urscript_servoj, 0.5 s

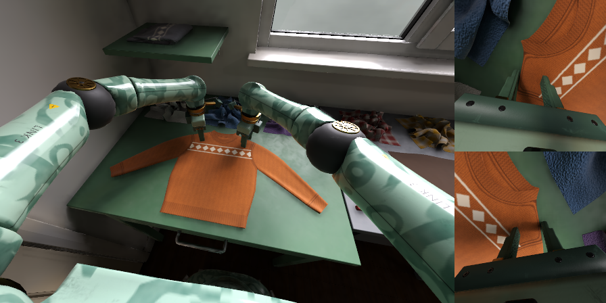R joints 88 -11 -92 25 111 -93 -3, 631 -7 774, 0 1 -100, 93 -37 0, 42. L joints 97 18 -112 52 125 -81 -16, 641 185 775, 0 -1 -100, -95 -31 0, 41. Torso joints 242. Base. Head 8 52. Camera 183 10 1268, 61 8 -79, 14 -99 0
servoj([1.5384, -0.1861, -1.5998, 0.4442, 1.9364, -1.6162, -0.0596]) # right
rq_move(157) # right
servoj([1.6990, 0.3103, -1.9586, 0.9112, 2.1801, -1.4096, -0.2753]) # left
rq_move(159) # left
set_torso([0.242])
set_base([0.000, 0.000, 0.0000])
set_head([0.1380, 0.9091])

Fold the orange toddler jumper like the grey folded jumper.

servoj([1.5311, -0.2101, -1.5968, 0.3923, 1.9317, -1.6076, -0.0918]) # right
servoj([1.6878, 0.3031, -1.9556, 0.8938, 2.1769, -1.4063, -0.2849]) # left
set_head([0.1385, 0.9067])
